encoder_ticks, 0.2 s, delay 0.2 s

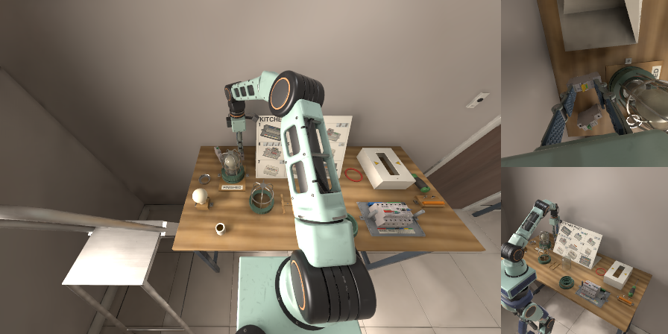R joints -4 57 27 65 -26 63 112, 638 190 92, 1 -1 -100, -99 -16 -1, 43. Torso joints 415. Base. Head 0 50. Camera -2 135 686, 64 0 -77, 0 -100 0
2004,2695,2352,2786,1754,2770,3325,43,415,0,0,2048,2048,2620

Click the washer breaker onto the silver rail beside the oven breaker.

2012,2608,2388,2753,1755,2878,3185,35,416,0,0,2048,2048,2620
